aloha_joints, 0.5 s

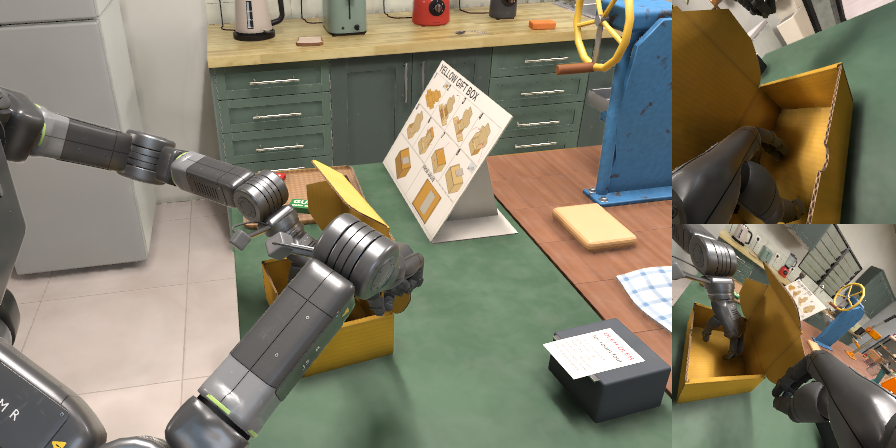R joints 50 34 -33 91 73 -71 -22, 551 -141 168, 12 18 -98, 56 80 22, 0, tips 16 42 125, 24 52 126, 6 51 126, -9 40 66, -21 39 60. L joints 53 33 -68 94 49 -56 18, 505 68 17, 0 0 -100, -77 64 0, 61, tips 15 -8 124, 24 -84 125, 6 -84 125, -9 -40 65, -21 -39 60. Torso joints 346. Base. Camera 331 -808 688, 20 85 -49, 97 -25 -3
[0.932, 0.573, -1.182, 1.646, 0.852, -0.982, 0.316, 0.64, 0.015, -0.008, 0.124, 0.024, -0.084, 0.125, 0.006, -0.084, 0.125, -0.009, -0.040, 0.065, -0.021, -0.039, 0.060, 0.878, 0.590, -0.576, 1.583, 1.272, -1.235, -0.389, 0.00, 0.016, 0.042, 0.125, 0.024, 0.052, 0.126, 0.006, 0.051, 0.126, -0.009, 0.040, 0.066, -0.021, 0.039, 0.060, 0.346, 0.000, 0.000, 0.000]

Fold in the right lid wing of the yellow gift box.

[0.906, 0.563, -1.194, 1.615, 0.834, -0.950, 0.307, 0.62, 0.016, -0.011, 0.124, 0.024, -0.085, 0.125, 0.006, -0.084, 0.125, -0.009, -0.040, 0.065, -0.021, -0.039, 0.060, 0.882, 0.586, -0.578, 1.573, 1.272, -1.235, -0.393, 0.00, 0.016, 0.051, 0.120, 0.024, 0.050, 0.124, 0.005, 0.047, 0.123, -0.010, 0.040, 0.060, -0.020, 0.040, 0.055, 0.345, 0.000, 0.000, 0.000]
